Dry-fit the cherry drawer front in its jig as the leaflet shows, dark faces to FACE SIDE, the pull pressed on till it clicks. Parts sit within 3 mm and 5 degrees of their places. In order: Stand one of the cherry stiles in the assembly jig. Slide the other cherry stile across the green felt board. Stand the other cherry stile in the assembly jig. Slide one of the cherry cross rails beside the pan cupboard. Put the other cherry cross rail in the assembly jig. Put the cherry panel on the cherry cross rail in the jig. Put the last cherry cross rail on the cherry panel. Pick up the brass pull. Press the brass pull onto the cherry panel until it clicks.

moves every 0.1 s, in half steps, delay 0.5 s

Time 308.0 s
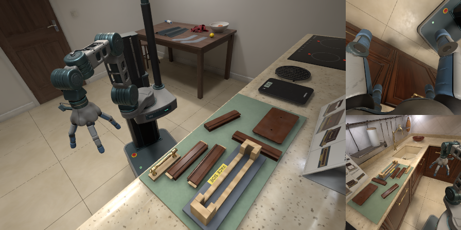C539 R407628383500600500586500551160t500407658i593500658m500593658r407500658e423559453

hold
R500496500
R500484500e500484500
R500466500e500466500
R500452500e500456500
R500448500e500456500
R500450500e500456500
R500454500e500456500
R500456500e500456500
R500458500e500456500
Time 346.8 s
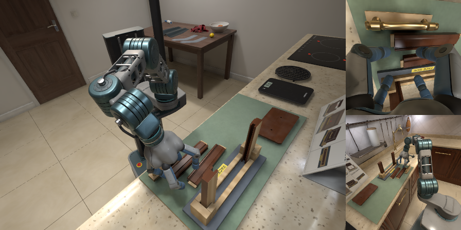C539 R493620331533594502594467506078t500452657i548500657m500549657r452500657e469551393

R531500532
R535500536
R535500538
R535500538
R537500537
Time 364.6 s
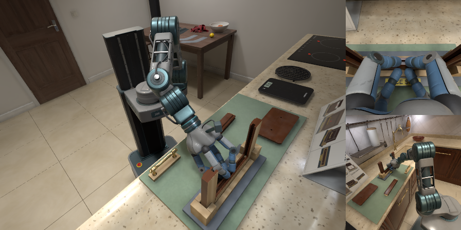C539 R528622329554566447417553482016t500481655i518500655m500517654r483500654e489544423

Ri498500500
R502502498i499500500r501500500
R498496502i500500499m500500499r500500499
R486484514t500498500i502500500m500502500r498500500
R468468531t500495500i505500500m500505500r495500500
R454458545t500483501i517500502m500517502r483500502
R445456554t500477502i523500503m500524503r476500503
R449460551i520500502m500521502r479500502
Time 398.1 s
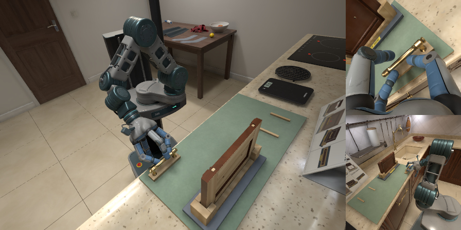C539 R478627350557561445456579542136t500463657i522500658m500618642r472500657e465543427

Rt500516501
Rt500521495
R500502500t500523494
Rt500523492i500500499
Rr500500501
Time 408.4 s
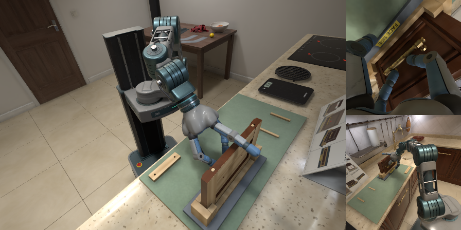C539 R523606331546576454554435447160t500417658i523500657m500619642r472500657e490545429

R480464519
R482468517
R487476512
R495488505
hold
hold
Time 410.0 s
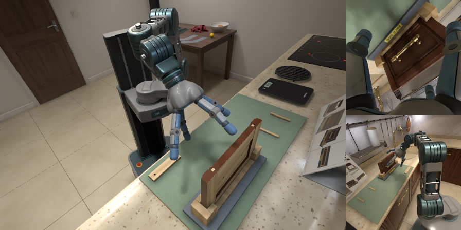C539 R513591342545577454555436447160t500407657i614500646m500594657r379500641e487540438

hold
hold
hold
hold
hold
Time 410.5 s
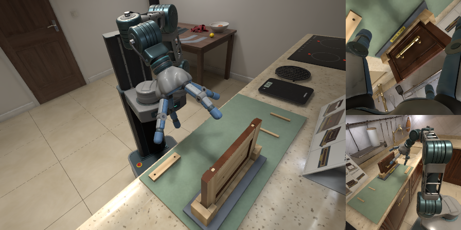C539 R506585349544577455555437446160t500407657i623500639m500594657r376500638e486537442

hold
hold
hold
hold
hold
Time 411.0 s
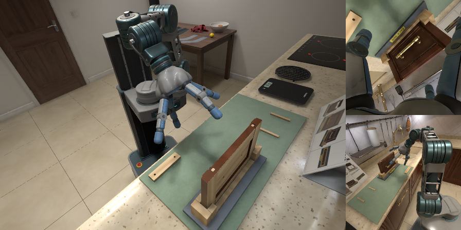C539 R506585348544577455555437446160t500407657i624500639m500594657r376500638e486537442

hold
hold
hold
hold
hold
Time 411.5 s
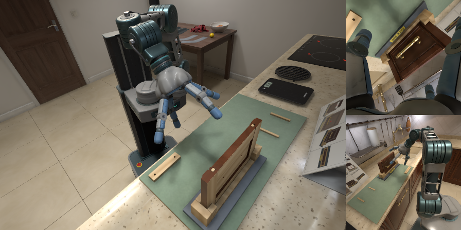C539 R506585348544577455555437446160t500407657i624500639m500594657r376500638e486537442

done
